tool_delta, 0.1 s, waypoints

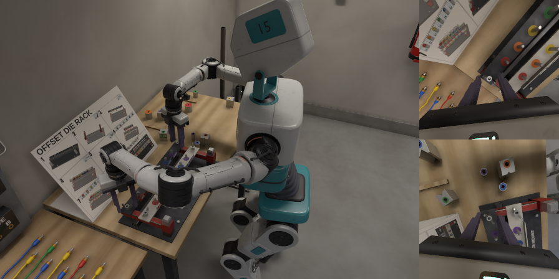R -156 920 1111, 0 100 1, 71 0 -70, 48. L -311 920 751, 0 100 0, 91 0 42, 48. Base. Camera 1004, -1 63 77, 100 1 0

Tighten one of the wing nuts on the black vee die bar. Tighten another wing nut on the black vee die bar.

R500500500500500495460 L500500500500500495460 B500500500
